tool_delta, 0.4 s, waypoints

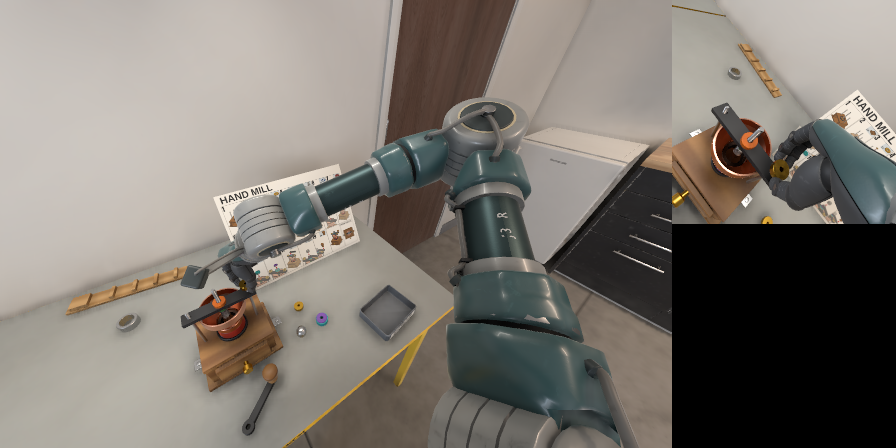R -193 393 302, 0 100 1, -80 0 60, 18, tips 16 30 124, 24 64 125, 6 63 125, -10 42 57, -22 41 51. Base. Camera 587, 0 61 79, 100 0 0

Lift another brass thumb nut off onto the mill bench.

R457485476499500500485t501516495i499491498m500493497r500500500l500501499 B500500500
